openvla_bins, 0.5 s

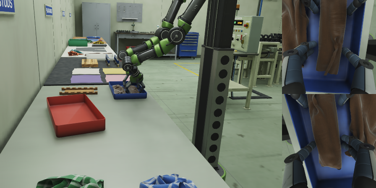R -67 -49 1802, -1 100 1, -99 0 -17, 66, tips 0 -43 145, 12 40 147, -12 41 146. L -45 -17 1705, -14 77 62, 98 0 22, 69, tips 0 42 145, 12 -40 146, -12 -48 146. Base. Camera 1316, 4 -96 -29

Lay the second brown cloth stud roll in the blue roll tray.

128 128 128 128 128 128 130 128 128 128 128 128 128 128 128 128 128 128 128 128 128 128 128 128 128 128 128 128 128 128 134 128 128 128 128
